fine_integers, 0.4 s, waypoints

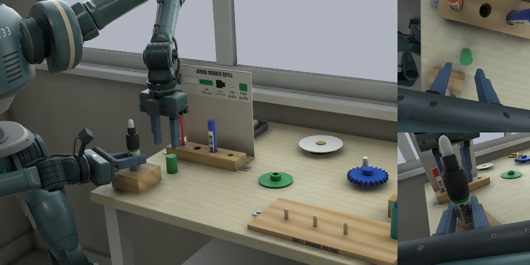R 346 252 828, 5 99 -9, 100 -5 1, 25. L 343 335 844, 0 -2 -100, 94 34 -1, 42. Base. Camera 1626 -399 1433, -78 51 -36, 56 82 -7
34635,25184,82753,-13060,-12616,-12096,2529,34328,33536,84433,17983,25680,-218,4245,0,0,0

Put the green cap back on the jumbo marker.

34611,25179,82773,-13051,-12605,-12096,0,34329,34389,78079,17970,25682,-149,4246,-4,-1,0
